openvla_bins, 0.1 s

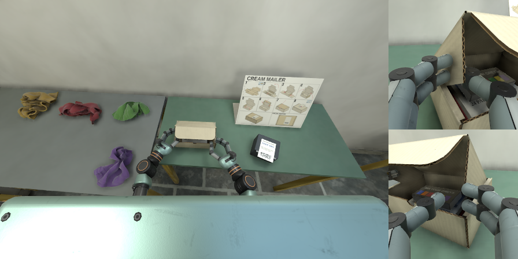R 108 69 677, -47 -72 52, 88 -36 30, 20, tips 0 -19 145, 12 18 146, -12 18 147. L -102 15 709, 49 -71 51, 87 38 -31, 0, tips 0 8 146, 12 -8 146, -12 -10 147. Base. Head 0 58. Camera 713, 0 -53 -85

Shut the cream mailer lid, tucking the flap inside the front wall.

132 122 121 132 125 120 91 128 126 128 128 130 128 128 130 128 128 128 128 128 128 128 0 128 128 128 128 128 128 128 128 128 128 128 128 128 128
